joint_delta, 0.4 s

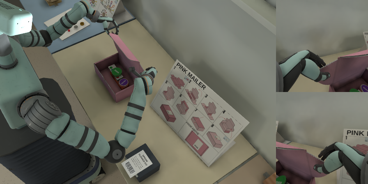R joints 38 46 -15 106 83 -72 73, 554 -159 197, 1 71 -71, 100 -1 0, 22, tips 13 21 105, 18 56 105, 3 56 105. L joints 37 30 -3 104 81 -89 70, 558 148 197, 0 -71 -71, -100 1 0, 21, tips 13 -22 105, 17 -56 106, 4 -56 106. Torso joints 248. Base. Camera 98 -805 1207, 30 47 -83, 84 -54 0

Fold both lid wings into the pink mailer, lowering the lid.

R499497498500495502501491t500508498i500494499m500497499 L498497498500496503498496t500497499i500503499m500503499 B500500500
